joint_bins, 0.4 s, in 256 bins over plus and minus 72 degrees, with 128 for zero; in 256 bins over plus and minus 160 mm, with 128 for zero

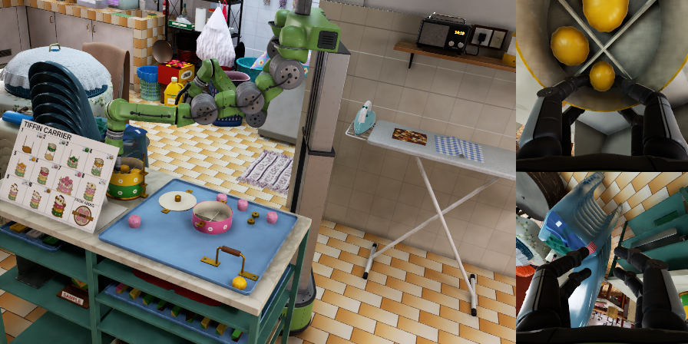R joints 9 14 -15 138 131 132 4, 516 -266 992, 52 -9 -85, -39 86 -33, 35, tips 18 -26 147, 18 25 146, -18 25 146, -18 -26 146. L joints 8 49 11 33 147 101 73, 709 293 906, 14 5 -99, -38 93 0, 32, tips 18 23 146, 18 -24 147, -18 -16 145, -18 15 145. Torso joints 757. Base. Camera 255 1835 1761, -6 -89 -46, -99 1 11

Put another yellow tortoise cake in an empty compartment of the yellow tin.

128 128 128 128 128 128 128 72 128 128 128 128 128 128 128 128 128 128 128 128 128 129 127 128 128 127 128 76 128 131 128 128 124 128 128 125 128 128 131 128 128 128 128 128
